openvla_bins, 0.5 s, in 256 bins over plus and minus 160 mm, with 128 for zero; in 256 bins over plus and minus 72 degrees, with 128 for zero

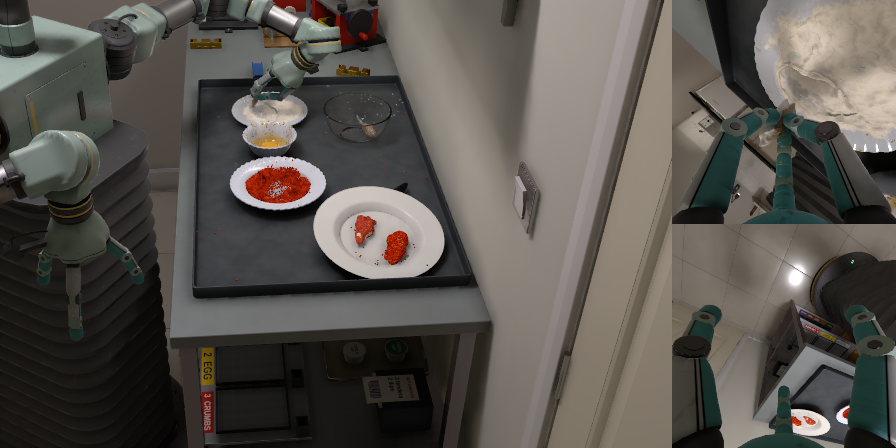R -376 105 1332, -3 81 59, -6 -59 81, 142, tips 0 -82 147, 71 41 147, -71 41 147. L -189 -328 2217, -68 43 59, 65 72 22, 9, tips 0 8 148, 14 -6 148, -12 -7 148. Base. Camera 1108, 3 -81 -59

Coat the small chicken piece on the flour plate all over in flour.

128 128 128 128 128 128 255 128 128 128 128 128 128 128 128 128 152 151 134 119 143 108 0 128 128 128 128 128 128 128 128 128 128 128 128
